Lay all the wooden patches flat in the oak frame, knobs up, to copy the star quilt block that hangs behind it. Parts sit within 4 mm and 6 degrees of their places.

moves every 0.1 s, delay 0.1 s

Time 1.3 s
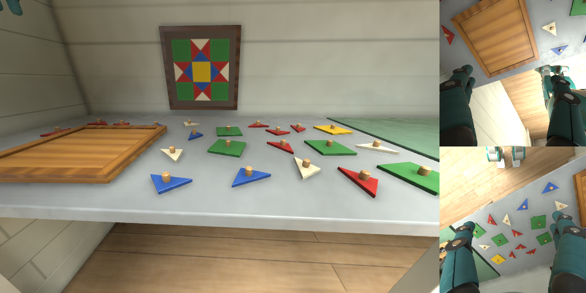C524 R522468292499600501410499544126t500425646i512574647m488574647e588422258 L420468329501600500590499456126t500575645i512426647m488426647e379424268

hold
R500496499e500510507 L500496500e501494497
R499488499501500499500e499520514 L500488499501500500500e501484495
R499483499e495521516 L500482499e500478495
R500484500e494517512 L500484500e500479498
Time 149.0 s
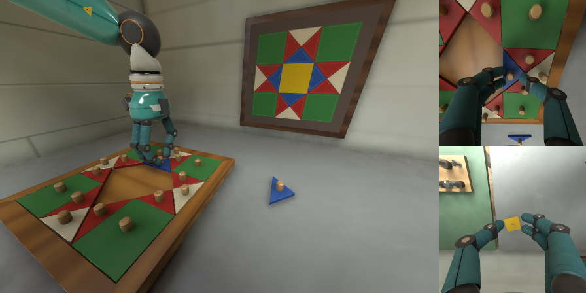C524 R638475236500600500408500539029t500477646i512523647m488522647e622438167 L465539330500600500543500590027t500522646i512478647m488478647e398450311

L527488490500523500500
L538494487500528500500e529500518
L544497485500529500500e538502521
L547499483500528500500e543504521
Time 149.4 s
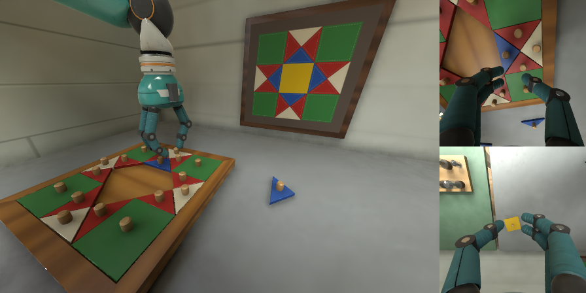C524 R638475237501600500408501539029t500477646i512523647m488522647e622438167 L478534325500600501571500570029t500524646i512477647m488478647e410450318

L548500483500528500500e545505519
L549500483500528500500e548504516
L549500482500528500500
L550500482500528500500
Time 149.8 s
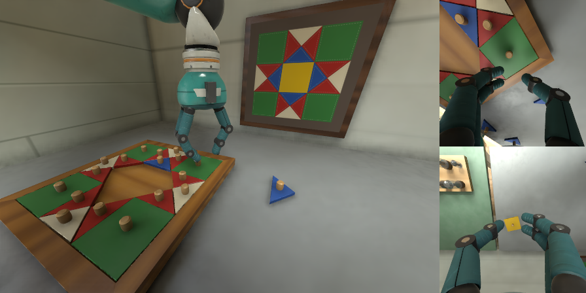C524 R638475236501600500408501539029t500477646i512523647m488522647e622438167 L499534317500600500594500534029t500524646i512477647m488478647e431453325

L549501483500528500500
L547501484500528499500
L543503485500528499500e544505499
L537506486500529499500e540504497
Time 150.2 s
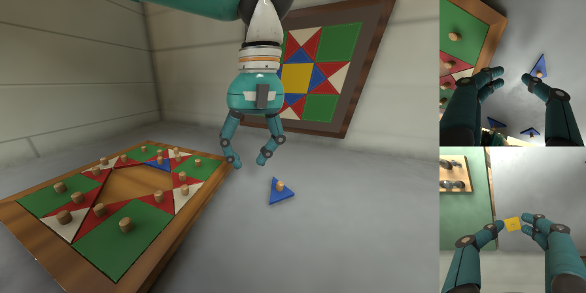C524 R638476236501600500408501539029t500477646i512523647m488522647e622438167 L520534310500600500600500492029t500524646i512477647m488478647e452456326

L530508489500527500500e531507497
L517506494500516500500
hold
hold
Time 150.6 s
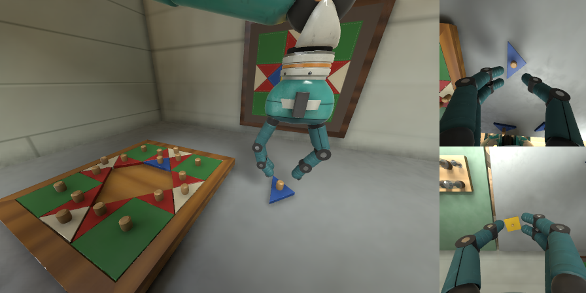C524 R638475237500600500408500539029t500477646i512523647m488522647e621438167 L531536306500600500593500462029t500524646i512477647m488478647e460457326

hold
L503511504500500500500t500495500i500505500m500505500
L506522508t500494500
L504523506t500494500i500506500m500505500
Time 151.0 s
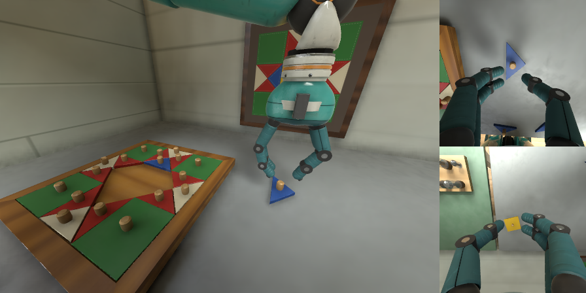C524 R638475236501600500408500539029t500477646i512523647m488522647e622438167 L531540307500600500593500462025t500521646i512479647m488480647e462461326

L501516502t500494500i500506500m500506500
L500508500t500494500i500506500m500506500
L500503500t500494500i500506500m500506500
Lt500494500i500506500m500506500
